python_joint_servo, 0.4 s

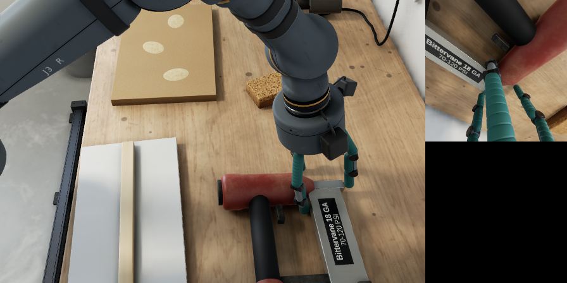R joints 0 -19 56 87 -19 32 117, 679 123 26, 20 -3 -98, -97 12 -20, 88. Torso joints 869. Camera 497 -337 683, 1 66 -75, 100 -6 -4
arm.servo_j([0.006, -0.326, 0.972, 1.520, -0.339, 0.556, 2.035])
arm.gripper.move(0.088)
torso.move(0.869)

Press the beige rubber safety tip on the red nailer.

arm.servo_j([0.007, -0.325, 0.979, 1.505, -0.323, 0.574, 2.001])
arm.gripper.move(0.103)
